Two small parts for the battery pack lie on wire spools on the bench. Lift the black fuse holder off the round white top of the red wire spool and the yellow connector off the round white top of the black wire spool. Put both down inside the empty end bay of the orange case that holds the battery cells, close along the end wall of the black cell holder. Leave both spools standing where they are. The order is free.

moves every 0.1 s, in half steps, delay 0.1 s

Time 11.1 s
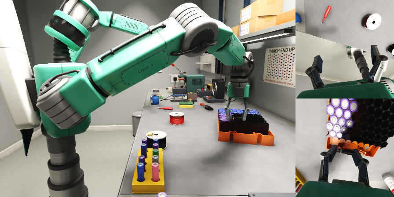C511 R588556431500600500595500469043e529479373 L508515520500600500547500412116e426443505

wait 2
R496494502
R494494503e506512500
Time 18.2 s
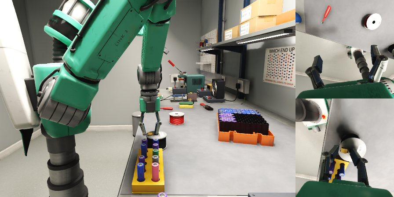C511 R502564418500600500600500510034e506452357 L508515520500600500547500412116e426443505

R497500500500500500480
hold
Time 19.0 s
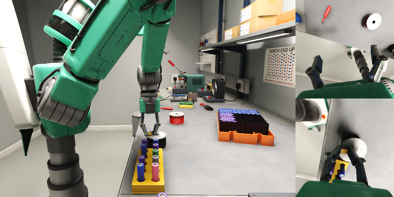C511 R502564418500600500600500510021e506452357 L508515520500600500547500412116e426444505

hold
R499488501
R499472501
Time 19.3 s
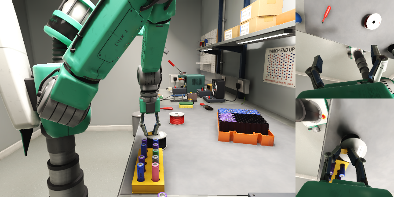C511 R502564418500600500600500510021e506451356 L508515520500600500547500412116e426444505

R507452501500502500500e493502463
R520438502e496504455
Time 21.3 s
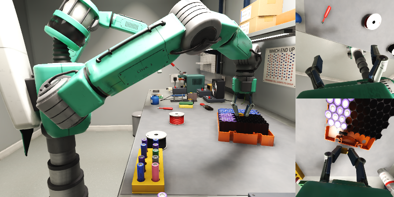C511 R595551424499600500596501472021e531483373 L508515520500600500547500412116e426443505

R543520507
R526514505500502497500
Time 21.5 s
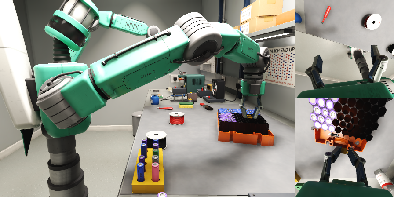C511 R602554425499600500595501470021e532488377 L508515520500600500547500412116e425443505

R509504503
R499498501
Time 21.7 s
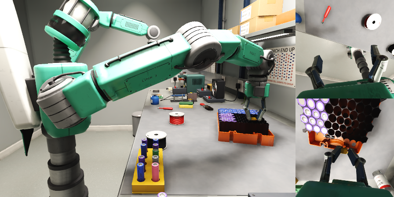C511 R604555425500600500595500470021e533490379 L508515520500600500547500412116e425443505

R497496500
hold
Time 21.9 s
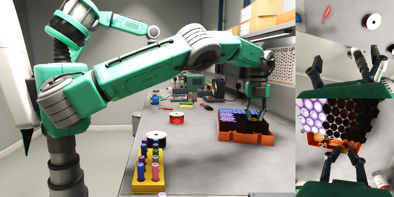C511 R604555425500600500595500470021e533490379 L508515520500600500547500412116e425443505

hold
hold
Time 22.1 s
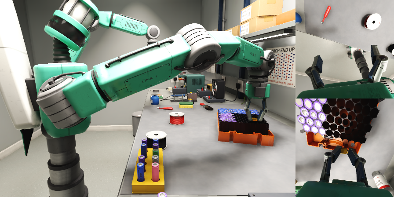C511 R604555425500600500595500470021e533490379 L508515520500600500547500412116e425443505

hold
R494496500
R493496499
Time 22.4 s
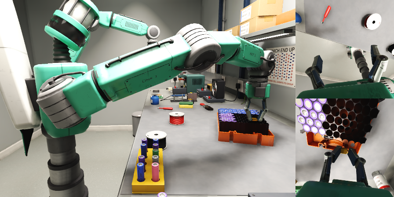C511 R604555425500600500595500470021e533490379 L508515520500600500547500412116e425443505

hold
hold
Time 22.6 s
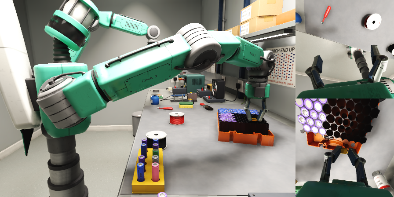C511 R604555425500600500595500470021e533490378 L508515520500600500547500412116e425443505

hold
R496508502
R494522503
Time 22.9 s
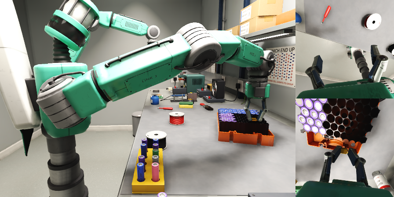C511 R604555425500600500595500470021e533490378 L508515520500600500547500412116e425443505

R496538502
R497548500
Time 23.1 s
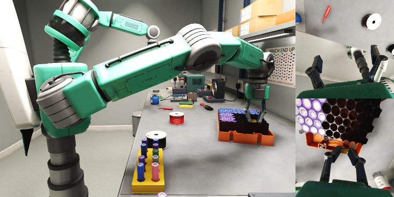C511 R604560426500600500595500470021e533492379 L508515520500600500547500412116e425443505

R496552499
R496552499
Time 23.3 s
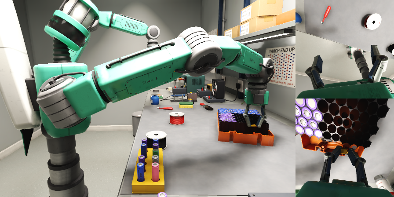C511 R604565426500600500595500470021e534494379 L508515520500600500547500412116e425443505

R496546502
R496536502
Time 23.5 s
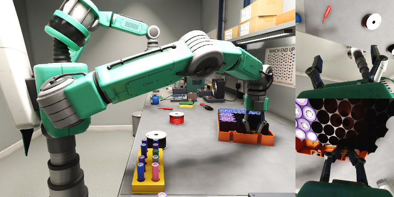C511 R604571425500600500595500470021e535496379 L508515520500600500547500412116e425443505

R496524502
R497512500500500500510
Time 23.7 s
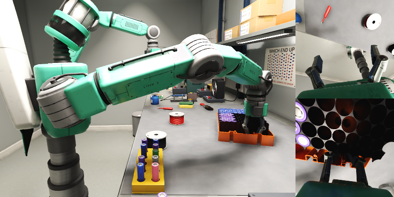C511 R604575426500600500595500470021e535498379 L508515520500600500547500412116e425443505

R497504500
hold
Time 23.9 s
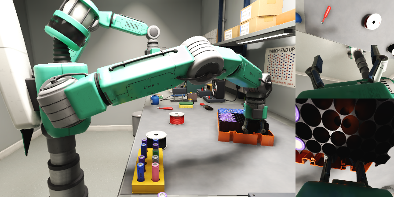C511 R604576425500600500595500470021e535499379 L508515520500600500547500412116e425443505

hold
hold
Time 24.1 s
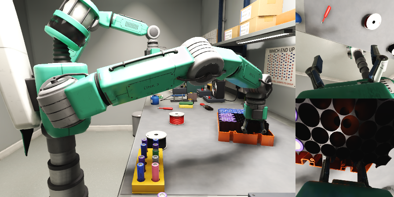C511 R604576426500600500595500470031e535499379 L508515520500600500547500412116e425443505

hold
R496484499
R496468499
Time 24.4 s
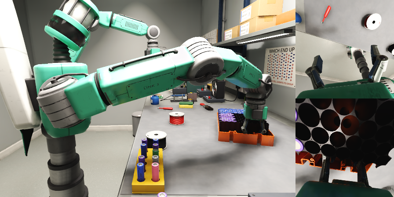C511 R604575426500600500595500470031e535498379 L508515520500600500547500412116e425443505

R497444500
R496428502500500500540
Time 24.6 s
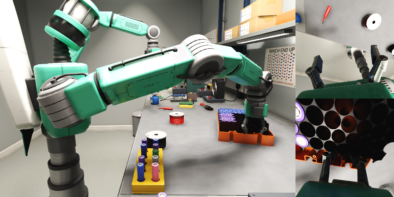C511 R604571425500600500595500470031e535496379 L508515520500600500547500412116e425443505

R497414503500502500540e493482507
R497412506500502500540e493486513
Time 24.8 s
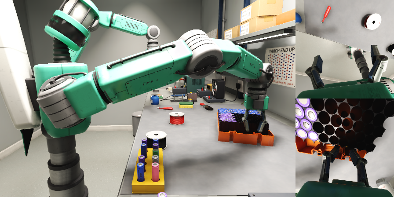C511 R604562426500600500595500469031e534492379 L508515520500600500547500412116e425443505

R502424516500500500540e494500533
R504442528499498499540e496516551
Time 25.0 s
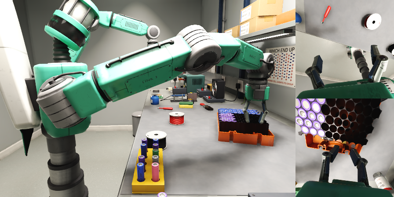C511 R605552428500600500595500469067e533491381 L508514520500600500547500412116e425443505

R504462528497500500540
R502476521499500501540
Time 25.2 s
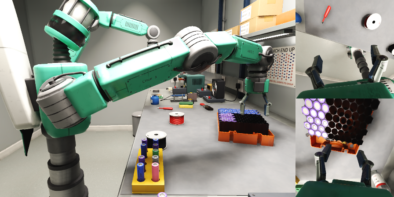C511 R606549431500600499595500469093e532492386 L508515520500600500547500412116e425443505

R499488510500500500535
hold
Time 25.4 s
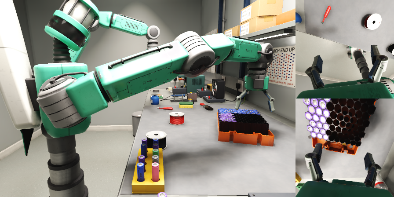C511 R606548432500600500595500469116e532494389 L508515521500600500547500412116e425443505

hold
hold
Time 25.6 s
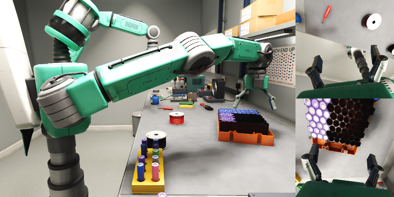C511 R606548432500600500595500469116e532494388 L508515520500600500547500412116e425443505

hold
hold
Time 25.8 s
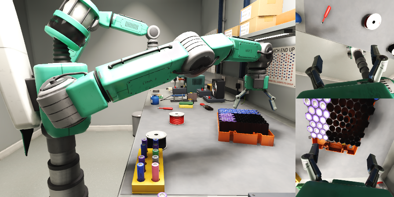C511 R606548432500600500595500469116e532494388 L508515520500600500547500412116e425443505

hold
hold
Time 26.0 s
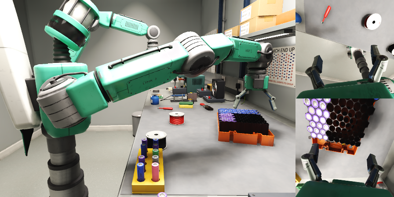C511 R606548432500600500595500469116e532494388 L508515520500600500547500412116e425443505

hold
hold
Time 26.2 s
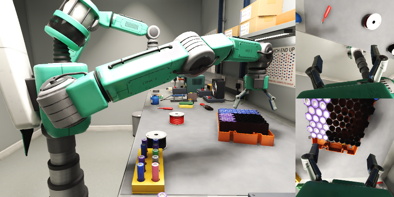C511 R606548432500600500595500469116e532494388 L508515520500600500547500412116e425443505

hold
hold
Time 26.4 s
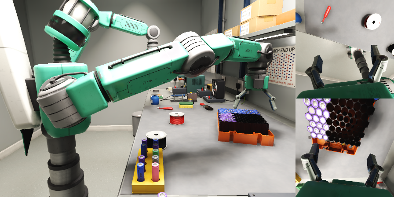C511 R606548432500600500595500469116e532494388 L508515520500600500547500412116e425443505

done
